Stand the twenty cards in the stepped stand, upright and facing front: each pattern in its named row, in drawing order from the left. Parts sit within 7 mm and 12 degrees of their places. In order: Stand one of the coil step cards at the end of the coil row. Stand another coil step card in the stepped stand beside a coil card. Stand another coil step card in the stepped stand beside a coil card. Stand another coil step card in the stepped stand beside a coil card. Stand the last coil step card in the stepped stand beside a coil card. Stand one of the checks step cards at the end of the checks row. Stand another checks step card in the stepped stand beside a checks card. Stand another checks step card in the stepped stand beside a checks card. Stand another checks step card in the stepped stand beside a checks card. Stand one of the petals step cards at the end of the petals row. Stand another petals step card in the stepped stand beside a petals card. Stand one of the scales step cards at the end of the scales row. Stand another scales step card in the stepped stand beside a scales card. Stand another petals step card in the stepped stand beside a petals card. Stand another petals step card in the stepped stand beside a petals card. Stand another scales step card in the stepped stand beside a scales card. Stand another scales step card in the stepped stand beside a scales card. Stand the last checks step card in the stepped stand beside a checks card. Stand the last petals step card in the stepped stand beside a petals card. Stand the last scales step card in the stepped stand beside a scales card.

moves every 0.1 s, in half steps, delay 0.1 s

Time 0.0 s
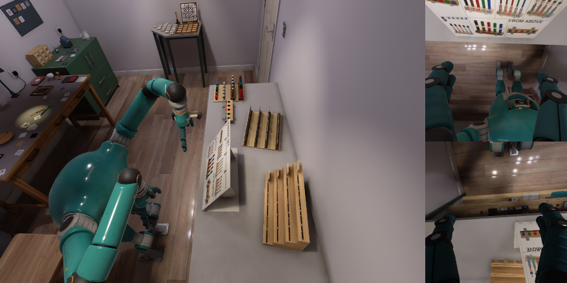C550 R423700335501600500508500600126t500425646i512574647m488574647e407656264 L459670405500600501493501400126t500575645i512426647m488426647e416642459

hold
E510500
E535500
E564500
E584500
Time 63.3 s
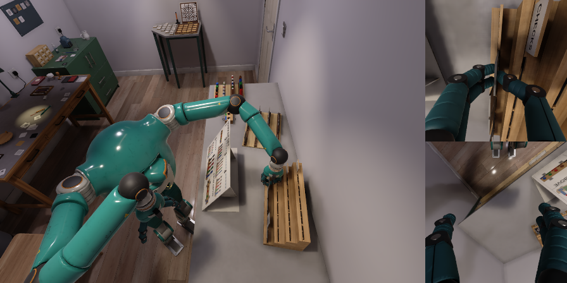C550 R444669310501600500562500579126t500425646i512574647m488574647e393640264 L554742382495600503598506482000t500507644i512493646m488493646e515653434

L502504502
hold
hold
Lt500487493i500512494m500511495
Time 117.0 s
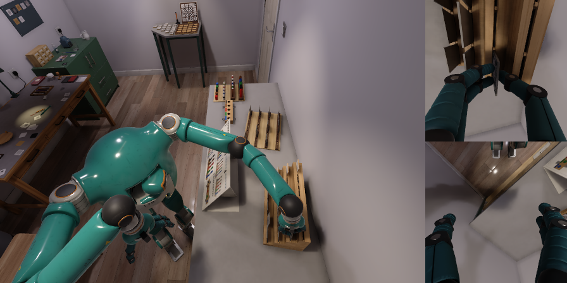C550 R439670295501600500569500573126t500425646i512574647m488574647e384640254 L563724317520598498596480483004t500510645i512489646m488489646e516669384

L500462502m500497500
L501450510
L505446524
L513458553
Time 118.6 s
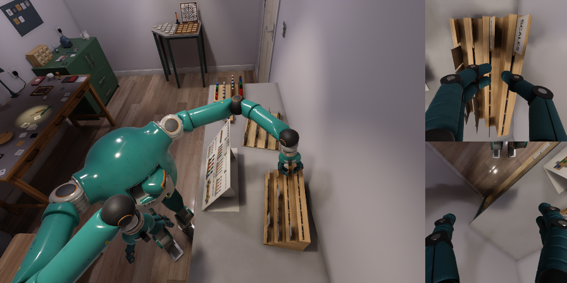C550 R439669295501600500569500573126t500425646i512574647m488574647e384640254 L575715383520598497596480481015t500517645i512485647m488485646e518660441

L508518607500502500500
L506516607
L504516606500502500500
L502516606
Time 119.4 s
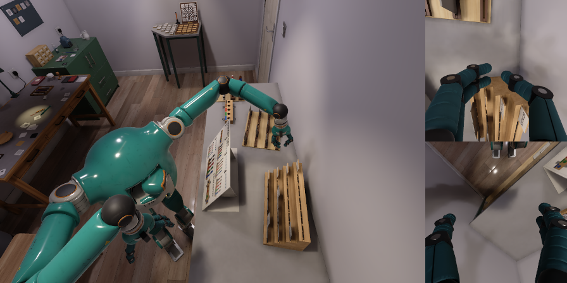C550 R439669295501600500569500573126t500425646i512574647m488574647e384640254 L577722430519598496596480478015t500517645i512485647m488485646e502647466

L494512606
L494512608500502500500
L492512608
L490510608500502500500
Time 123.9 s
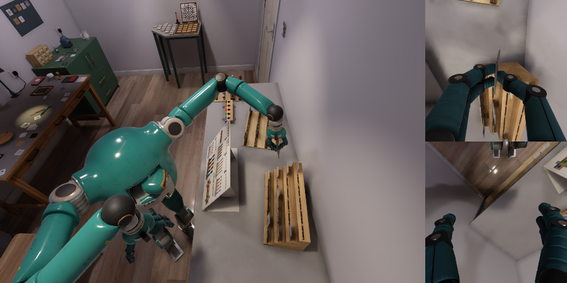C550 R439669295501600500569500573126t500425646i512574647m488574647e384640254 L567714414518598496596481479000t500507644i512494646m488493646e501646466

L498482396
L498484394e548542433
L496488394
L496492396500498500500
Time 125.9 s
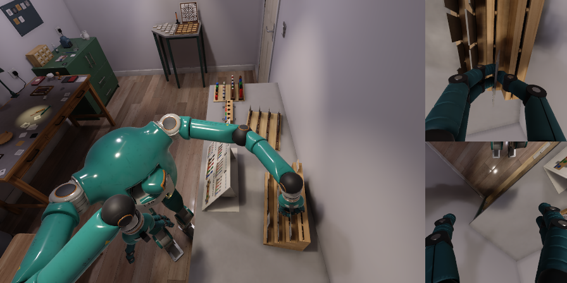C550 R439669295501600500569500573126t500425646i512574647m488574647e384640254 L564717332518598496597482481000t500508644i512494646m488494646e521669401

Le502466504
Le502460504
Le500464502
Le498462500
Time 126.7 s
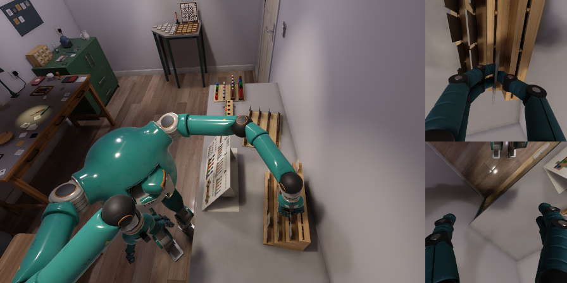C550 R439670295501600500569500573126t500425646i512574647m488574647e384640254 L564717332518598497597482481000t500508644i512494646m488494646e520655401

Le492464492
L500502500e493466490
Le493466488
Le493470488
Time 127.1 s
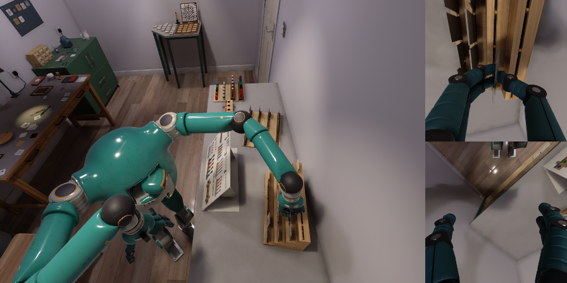C550 R439669295501600500569500573126t500425646i512574647m488574647e384640254 L564717332518598497597482481000t500508644i512494646m488494646e519648400

hold
hold
hold
L500500500
hold
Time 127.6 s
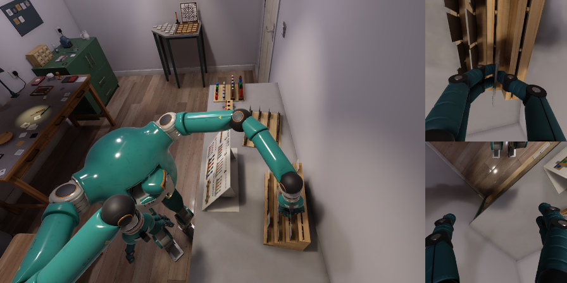C550 R439669295501600500569500573126t500425646i512574647m488574647e384640254 L564717332518598497597482481000t500508644i512494646m488494646e518644398

L498500500500498502500
L496506500502496504500
L494512500504496506500
L494514500
L498514502
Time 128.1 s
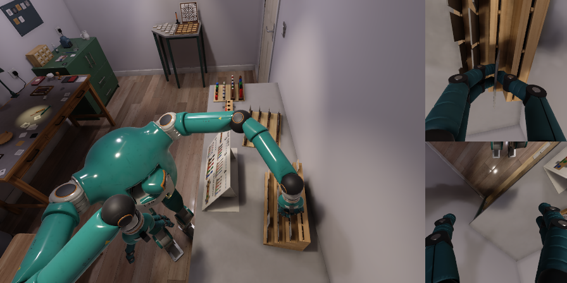C550 R439669295501600500569500573126t500425646i512574647m488574647e384640254 L564718332515599498597485483000t500508644i512494646m488494646e518645397

L500516502
L502518500
L504512498
L508508498
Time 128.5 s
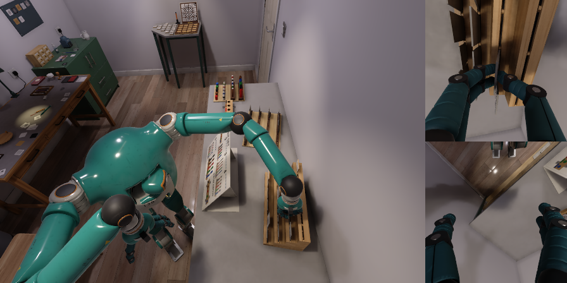C550 R439669295501600500569500573126t500425646i512574647m488574647e384640254 L563722333514599498598485483000t500508644i512494646m488494646e518646397

L510508499
L508510498
L506506498
hold
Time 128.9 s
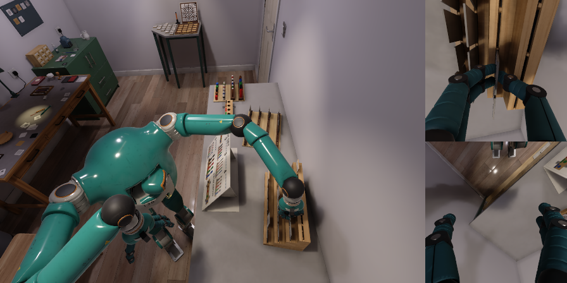C550 R439669295501600500569500573126t500425646i512574647m488574647e384640254 L565724332514599499598486483000t500508644i512494646m488494646e518648395

hold
Lt500476486i500521489m500521489
L502502500t500488494i500511495m500510495
L502504500t500501500i500500501m500500501
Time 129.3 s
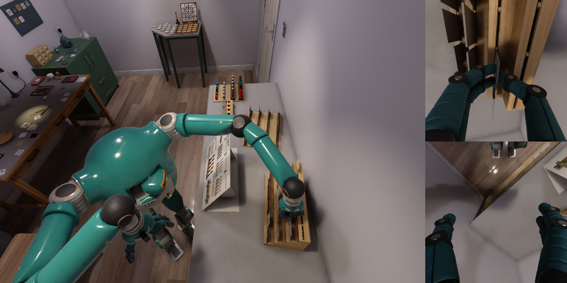C550 R439669295501600500569500573126t500425646i512574647m488574647e384640254 L565724332514599498598486483000t500508644i512494646m488494645e518648395

Lt500502500i500498500m500498500
Lt500502500i500497500m500497500
L500500500t500502499i500496499m500496499
L500490500t500505500i500493500m500494500
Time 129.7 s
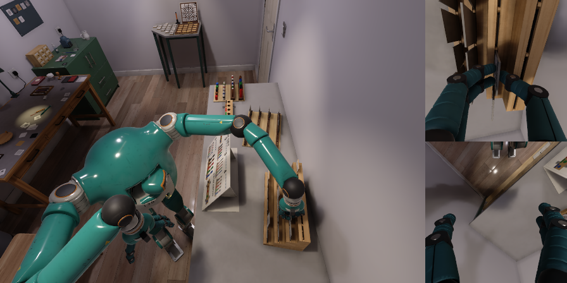C550 R439670295501600500569500573126t500425646i512574647m488574647e384640254 L565724332514599499598486483002t500511645i512492646m488491646e518649395

L500476500
L498464502t500503501m500496501
L497452512
R500500500 L497446526
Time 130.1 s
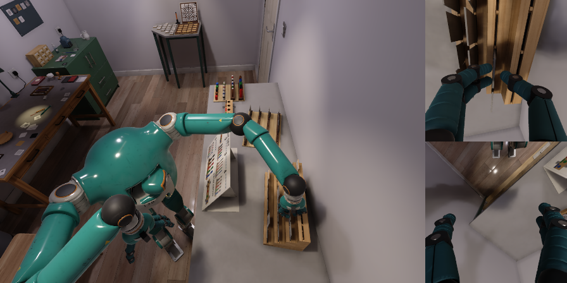C550 R439669295501600500569500573126t500425646i512574647m488574647e384640254 L565718333515599498597485483012t500515645i512486647m488486646e518646396

L495458554
L491476582
L490490600t500501500
L488498605500502502500e494482602
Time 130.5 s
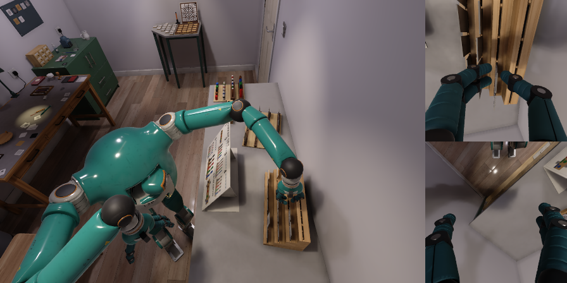C550 R439669295501600500569500573126t500425646i512574647m488574647e384640254 L564710346515599498597485483013t500516645i512485647m488486646e518640408

L488502605e486484601
L488506605
L488510605500502502500
L490510604
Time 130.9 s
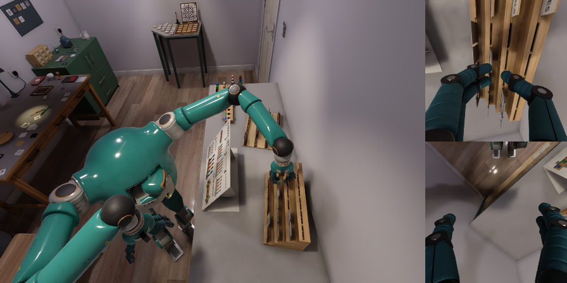C550 R439669295501600500569500573126t500425646i512574647m488574647e384640254 L561711370514599498597486482014t500516645i512485647m488486646e516637431

L490512604
L488516605502502500500
L488518603
L488520603500502502500
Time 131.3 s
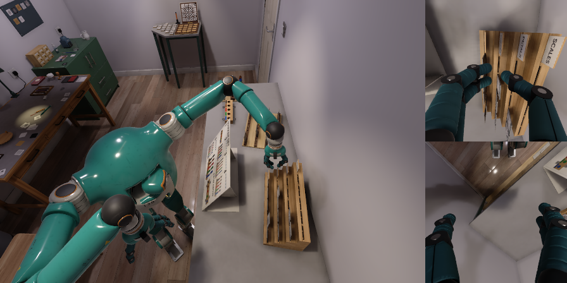C550 R439669295501600500569500573126t500425646i512574647m488574647e384640254 L559714393514599498597486481014t500516645i512485647m488486646e509639451

L490522604
L490522604500502500500
L488522603
L488520603500502500500
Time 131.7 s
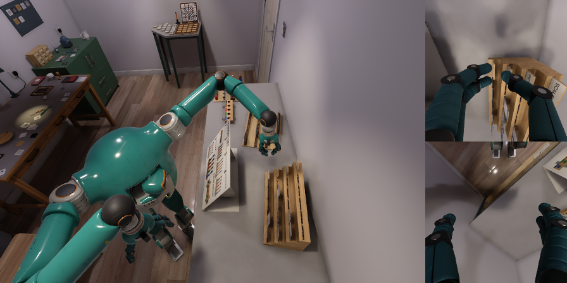C550 R439669295501600500569500573126t500425646i512574647m488574647e384640254 L557718415513599497597486479014t500516645i512485647m488486646e499642467

L488520603
L490518604e449514545
L490516606500502502500e450516541
L488516603e452514535
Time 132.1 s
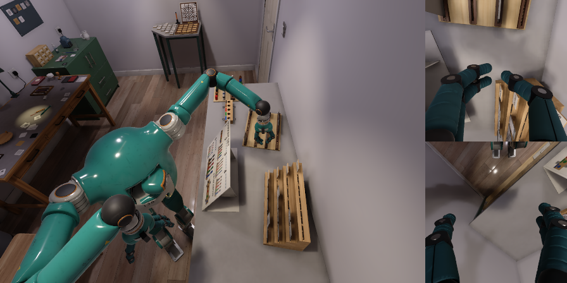C550 R439669295501600500569500573126t500425646i512574647m488574647e384640254 L554722438513599497597486479014t500516645i512485647m488486646e487644478

L488520605502502500500e454510529
L490518604e458508526
L488522603e465508520
L488526599e471510516
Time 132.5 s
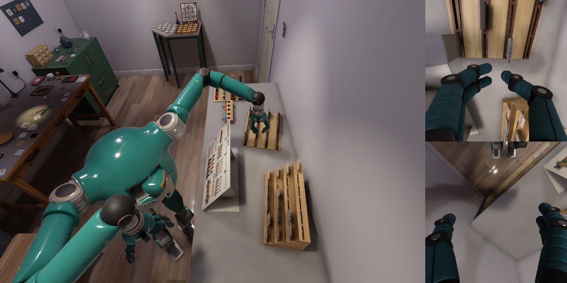C550 R439669295501600500569500573126t500425646i512574647m488574647e384640254 L552726461513599497596487477014t500516645i512485647m488486646e477646485

L491536594e483508509
L493540580500502500500e498496502
L495540552e508492494
L499532526e512492493
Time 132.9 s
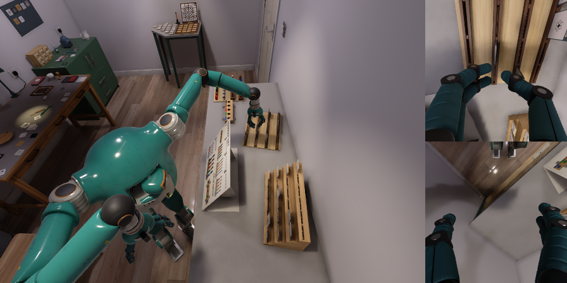C550 R439669295501600500569500573126t500425646i512574647m488574647e384640254 L550734480512599496596487476014t500516645i512485647m488486646e473647487

L500520508
hold
hold
hold
L504514498
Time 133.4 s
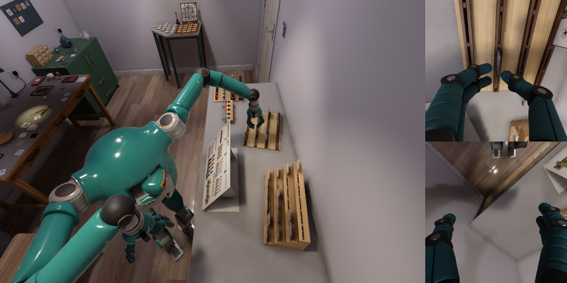C550 R439669295501600500569500573126t500425646i512574647m488574647e384640254 L550738482512599497596487476014t500516645i512485647m488486646e475647486

L508528496t500496500i500504500m500503500
L510530497t500495500i500505500m500504500e529494484
L506524498t500495500i500505500m500504500e525490483
L502514500t500495500i500505500m500504500
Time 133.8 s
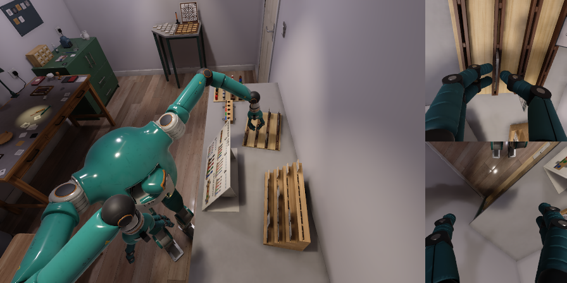C550 R439669295501600500569500573126t500425646i512574647m488574647e384640254 L551742481512599497596487476009t500514645i512488647m488488646e479646484

Lt500495500i500505500m500504500
Lt500495500i500505500m500504500
L500500500t500500499i500501500m500505500
L500498500t500494497i500506497m500504498
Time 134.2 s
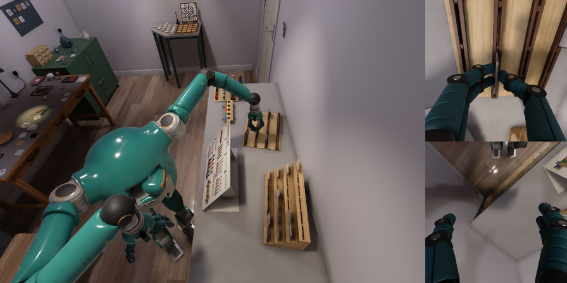C550 R439669295501600500569500573126t500425646i512574647m488574647e384640254 L551744481512599497596487476001t500509646i512492647m488491647e481646483

L498484500t500482491i500514493m500512494
L498468500t500472484i500521489m500519490e486484503
L499446488t500471482i500522488m500521489e480482507
L502432472i500523487m500521488
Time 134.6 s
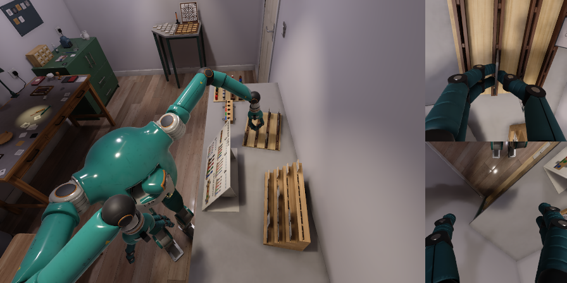C550 R439669295501600500569500573126t500425646i512574647m488574647e384640254 L551741481512599497596487476000t500507645i512493646m488493646e479644484

L505434444500500498500
L509446418
L512456401
L512462395500500498500
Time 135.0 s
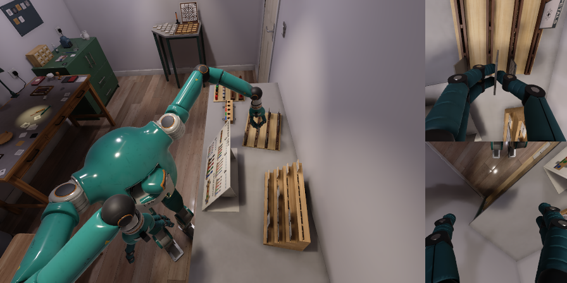C550 R439669295501600500569500573126t500425646i512574647m488574647e384640254 L552727470513599497596486476000t500507645i512493646m488493646e476641485

L512468395e523502487
L512470397498498498500
L512470395498498498500
L512472395498498496500
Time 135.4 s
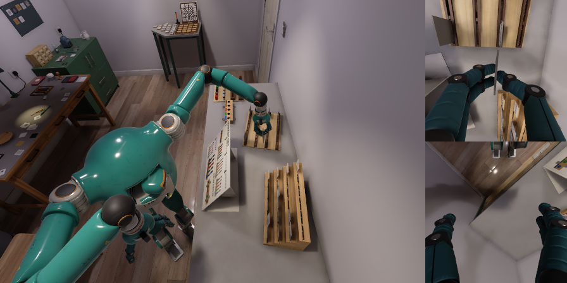C550 R439670295501600500569500573126t500425646i512574647m488574647e384640254 L555719447515599497596485477000t500507645i512493646m488493646e482641481

L512474393
L512474393498500498500
L512474395498500496500
L512472395
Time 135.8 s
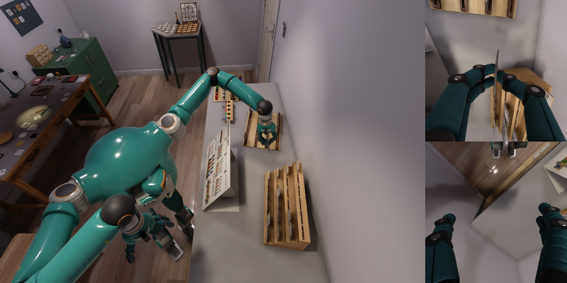C550 R439669295501600500569500573126t500425646i512574647m488574647e384640254 L557714423517598496596482478000t500507645i512493646m488493646e491641474

L512472393498498496500
L512474393
L512476393500500496500
L512476395500500494500e548494429
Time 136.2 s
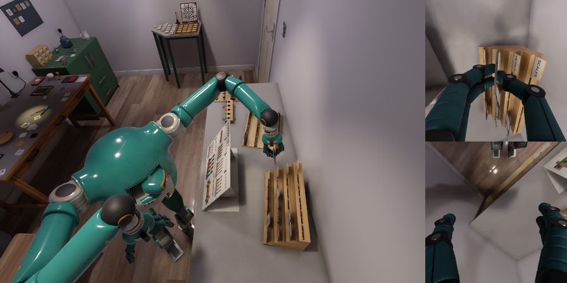C550 R439669295501600500569500573126t500425646i512574647m488574647e384640254 L560708400520598496596479479000t500507645i512493646m488493646e503641462

L512476395498498496500e543492420
L512474393498498496500e539494416
L512482393498500496500e535496412
L512482393498500496500e529498410
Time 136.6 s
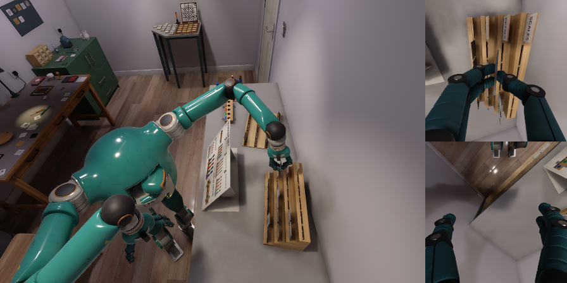C550 R439669295501600500569500573126t500425646i512574647m488574647e384640254 L563702377523597496595476480000t500507645i512493646m488493646e513640445

L512486393498498496500
L512490391498498496500
L512496391500500496500
L512496391500500496500
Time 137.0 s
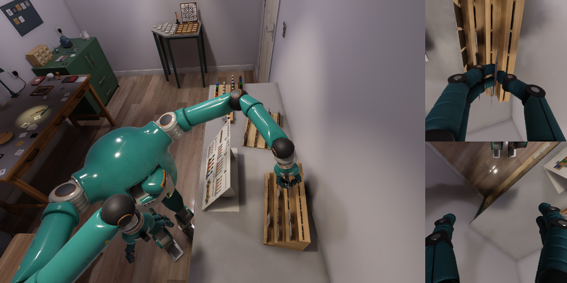C550 R439669295501600500569500573126t500425646i512574647m488574647e384640254 L565699353526596495595474481000t500507645i512493646m488493646e518641423

L512500391498500496500
L512508393498500496500
L512518401
L511528414
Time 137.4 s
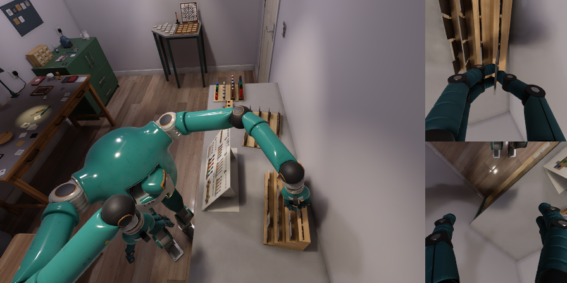C550 R439669295501600500569500573126t500425646i512574647m488574647e384640254 L568700329528596495594472481000t500507645i512493646m488493646e518644399

L507534446498498498500
L503534478
L504520496
L502508500500500498500
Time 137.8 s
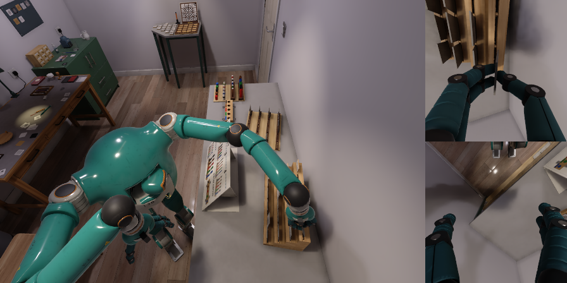C550 R439669295501600500569500573126t500425646i512574647m488574647e384640254 L569707316529596495594471482000t500507645i512493646m488493646e514649384

hold
hold
L500504500498498502500
L500510500
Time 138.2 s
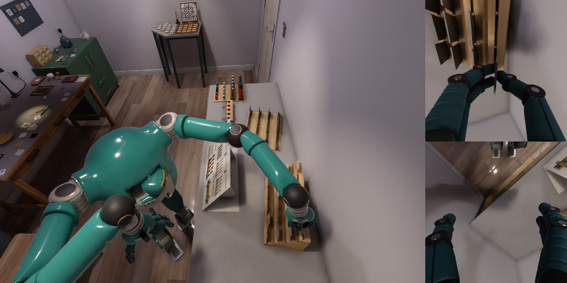C550 R439669295501600500569500573126t500425646i512574647m488574647e384640254 L569708316530595495594470482000t500507645i512493646m488493646e514650384

L500514502498498502500
L500516500
L502516500
L502518498
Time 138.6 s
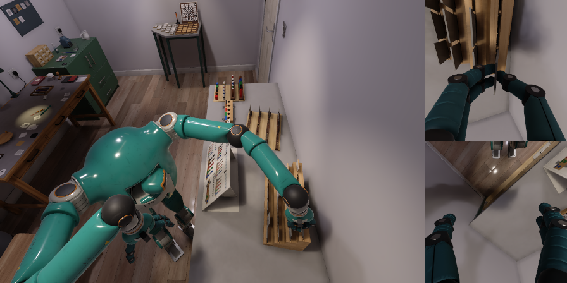C550 R439669295501600500569500573126t500425646i512574647m488574647e384640254 L569710316528596494594471484000t500507645i512493646m488493646e515651384

L508512498
L514506499
L516506497
L516510497
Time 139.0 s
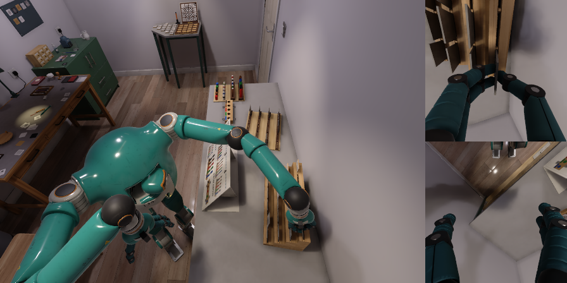C550 R439669295501600500569500573126t500425646i512574647m488574647e384640254 L571713316528596494594471483000t500507645i512493646m488493646e514653383

L512508497
hold
hold
L502502500t500479488i500517492m500516492
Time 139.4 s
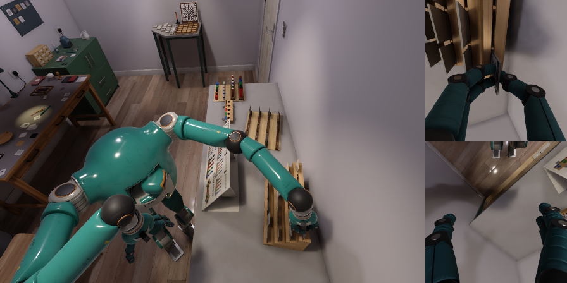C550 R439669295501600500569500573126t500425646i512574647m488574647e384640254 L573714315528596494594471483000t500507645i512494646m488493645e513655380

L500502500t500493497i500506498m500506498
Lt500501500i500499500m500499500
L502500500t500502500i500498500m500498500
L500498500t500502499i500496500m500496500
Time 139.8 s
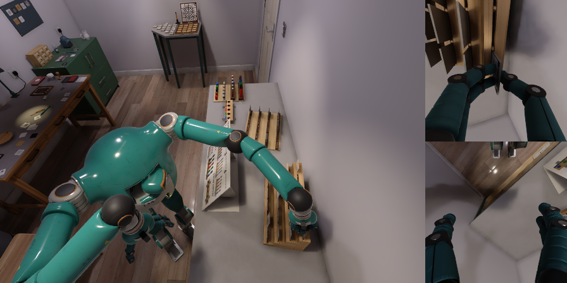C550 R439669295501600500569500573126t500425646i512574647m488574647e384640254 L573714315528596494594471484000t500509646i512493646m488493646e513655380

L500492500t500503499i500496500m500496500
L500478500t500505499i500494500m500494500
L498464500t500505500
L498448508m500497501
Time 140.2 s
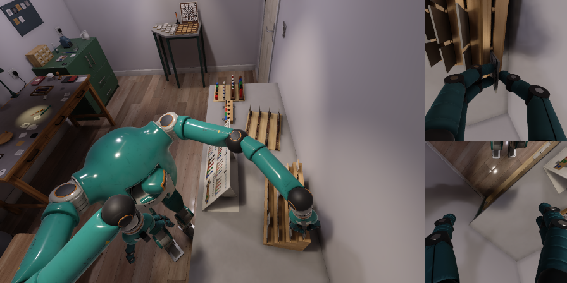C550 R439669295501600500569500573126t500425646i512574647m488574647e384640254 L573712315528596494594471483007t500513645i512489646m488489646e513654380

L499440522
L497452550m500499501
L494476578500502502500
L492492596
